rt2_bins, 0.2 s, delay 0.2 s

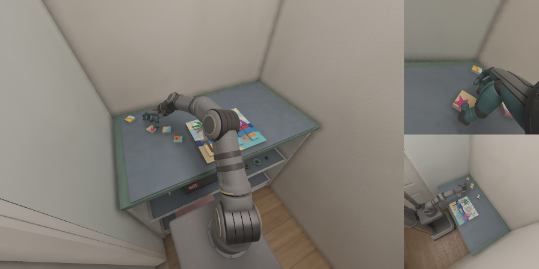R 625 146 43, -11 41 -90, 84 52 14, 30, tips 13 10 91, 13 68 91, 5 37 62. Base. Camera 12 126 584, 61 -28 -74, -41 -91 0

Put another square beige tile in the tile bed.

0 128 128 127 128 128 128 160 128 128 128 128 128 128 128 128 128 128 128 128
